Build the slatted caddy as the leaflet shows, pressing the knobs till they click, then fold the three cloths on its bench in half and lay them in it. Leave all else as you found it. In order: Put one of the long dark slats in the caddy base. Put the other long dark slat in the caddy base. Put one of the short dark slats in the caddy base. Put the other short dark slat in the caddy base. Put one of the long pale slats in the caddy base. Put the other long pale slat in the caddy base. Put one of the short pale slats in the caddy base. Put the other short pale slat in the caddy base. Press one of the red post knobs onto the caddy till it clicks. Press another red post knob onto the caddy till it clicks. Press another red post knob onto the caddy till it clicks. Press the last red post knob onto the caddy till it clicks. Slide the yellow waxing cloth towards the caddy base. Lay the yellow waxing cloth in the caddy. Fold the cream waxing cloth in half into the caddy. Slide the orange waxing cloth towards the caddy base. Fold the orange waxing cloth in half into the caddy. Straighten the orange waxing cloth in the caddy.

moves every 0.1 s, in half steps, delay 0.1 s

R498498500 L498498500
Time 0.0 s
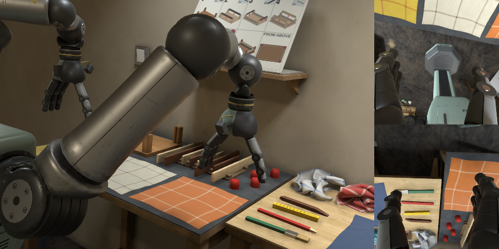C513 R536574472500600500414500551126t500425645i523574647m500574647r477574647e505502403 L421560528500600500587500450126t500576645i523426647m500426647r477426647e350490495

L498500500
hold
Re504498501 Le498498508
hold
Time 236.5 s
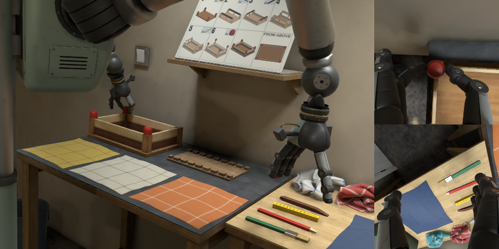C513 R573574457500600500453500588126t500425645i523574647m500574647r477574647e536457409 L440589686522588542579509439029t500523644i523416643m500476646r477422645e367492620

Lt500512500i500486490m500492500r500483490
Lt500511500i500486490m500496500r500484490
Lt500509500r500489492
Li500494495r500492494
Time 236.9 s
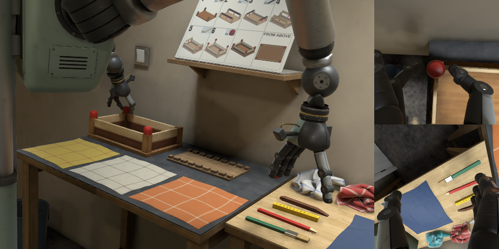C513 R573574457500600500453500588126t500425645i523574647m500574647r477574647e536457409 L440589686522588542579509439046t500533644i523402633m500469646r477403634e367492620

hold
Lt500502501i500498498r500496497
L498486498t500500501
L497466495t500499501i500499499
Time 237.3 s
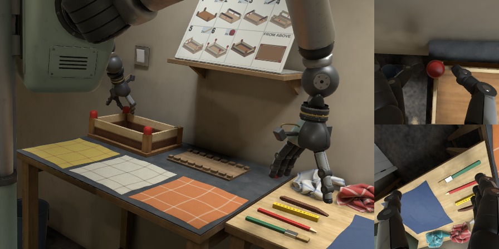C513 R573574457500600500453500588126t500425645i523574647m500574647r477574647e536457409 L440589686522588542579509439050t500537644i523398630m500469646r477399631e367492620

L496452491t500496500r500499499
L493454484502502498500t500496500
L498466471502504498500t500496500
L505480452502506498500
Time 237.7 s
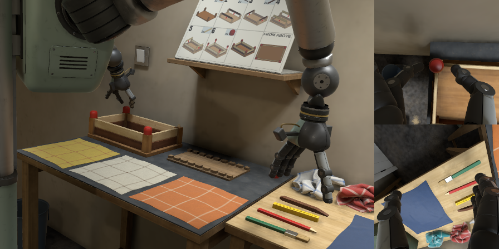C513 R573574457500600500453500588126t500425645i523574647m500574647r477574647e536457409 L439580684523587543578509439047t500534645i523397629m500469646r477397629e361492617

L513488433500506498500
L523492419500506498500
L529494410502506498500e489506493
L534494405503506497500
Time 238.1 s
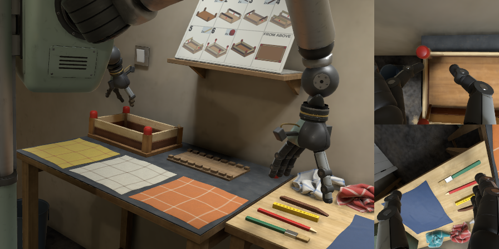C513 R573574457500600500453500588126t500425645i523574647m500574647r477574647e536457409 L443578669526587542575509435045t500533645i523397629m500469646r477397629e356493614

L534494413503506497500
L535498420500506498500
L539500427500506498500
L540500431502508498500
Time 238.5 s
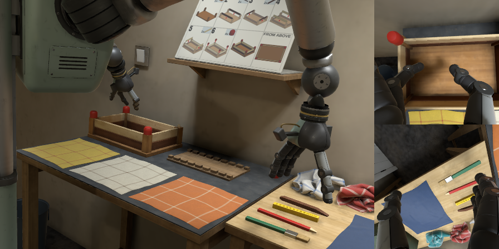C513 R573574457500600500453500588126t500425645i523574647m500574647r477574647e536457409 L451577650529585543573509432045t500532645i523397629m500469646r477397629e359492616

L540498433502508498500
L542498432501506496500
L544498432501506496500
L543498436502506498500
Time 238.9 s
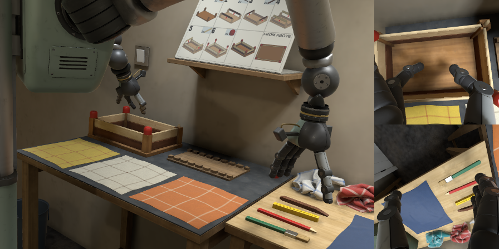C513 R573574457500600500453500588126t500425645i523574647m500574647r477574647e536457409 L460578637533584543570509429045t500532645i523397629m500469646r477397629e365492619

L548498435502508498500
L551498438503508497500e584488527
L552498442503506497500e595486526
L553496446502506498500
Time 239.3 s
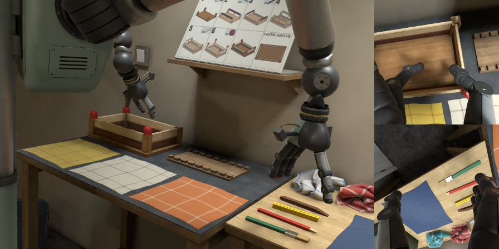C513 R573574457500600500453500588126t500425645i523574647m500574647r477574647e536457409 L470578623537583542566509425045t500532645i523397629m500469646r477397629e380491625

L553502446502506498500
L558500452503506497500
L559502456502506498500
L559504458502508498500
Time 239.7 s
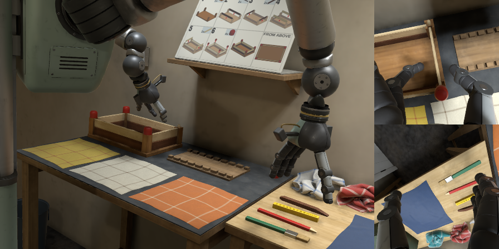C513 R574574457500600500453500588126t500425645i523574647m500574647r477574647e536457409 L485578611541581542562509422045t500532645i523397629m500469646r477397629e409489628

L561508458502508498500
L560512460503506497500
L564514461503506497500
L564516463502506498500e581508477
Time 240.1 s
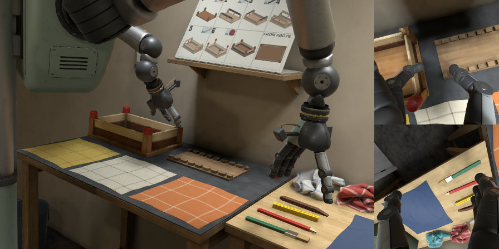C513 R573574456500600500453500588126t500425645i523574647m500574647r477574647e536457409 L497580603544580541559510420045t500532645i523397629m500469646r477397629e423490626

L564516463500506498500e573506476
L564518463501506496500
L565520466503508497500
L565518468503508497500
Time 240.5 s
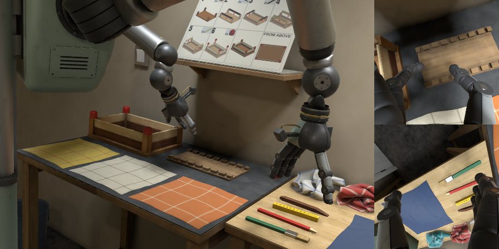C513 R574575456500600500453500588126t500425645i523574647m500574647r477574647e536457409 L514585594547578540555510417045t500532645i523397629m500469646r477397629e443494619

L565520468503506497500
L565520466503506497500
L567518468501506496500
L564518470500508498500
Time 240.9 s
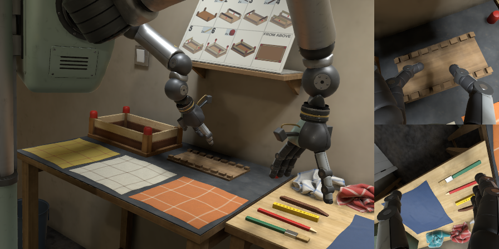C513 R574574456500600500453500588126t500425645i523574647m500574647r477574647e536457409 L527589587550577540551511415045t500532645i523397629m500469646r477397629e453497613

L564514470502506498500
L564512471503504497500
L568514472501504496500
L567514474500504498500
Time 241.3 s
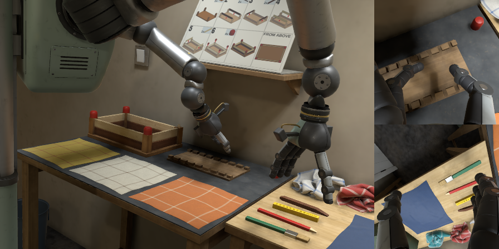C513 R574575456500600500453500588126t500425645i523574647m500574647r477574647e536457409 L545593580553575539547511413045t500532645i523397629m500469646r477397629e465501603

L569512477
L568510479500502498500
L570510481
L571510483500504498500
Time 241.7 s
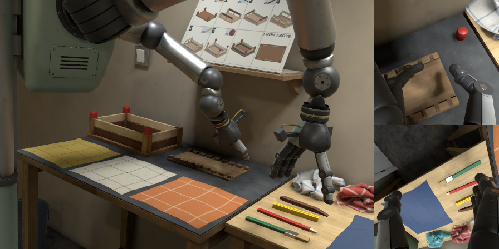C513 R574575456500600500453500588126t500425645i523574647m500574647r477574647e536457409 L559596575554575538546511412045t500532645i523397629m500469646r477397629e472503595

L567510484
L561510485500502498500
L552506489
L538502494
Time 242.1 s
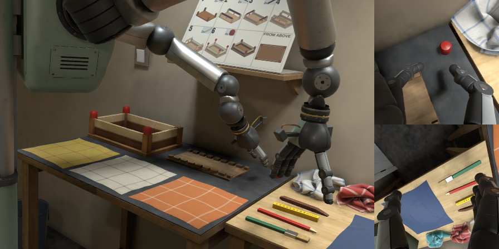C513 R574575456500600500453500588126t500425645i523574647m500574647r477574647e535457408 L574599571555575537545511411045t500532645i523397629m500469646r477397629e479506582

L521500497
L507500497
hold
L496498501
